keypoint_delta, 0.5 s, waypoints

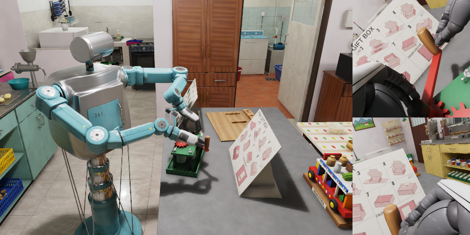R 119 659 1177, 63 57 53, 64 0 -77, 0, tips 14 38 125, 18 50 125, 6 44 72. L 75 673 1306, 0 100 -1, -97 0 23, 25, tips 13 -27 125, 24 -67 125, 6 -66 125. Base. Camera 854, 0 41 91, 100 1 0

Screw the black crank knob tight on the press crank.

R500500500t500504499i500503500m500500500 L502500498525500517470500488t502495499i500501500m500501501
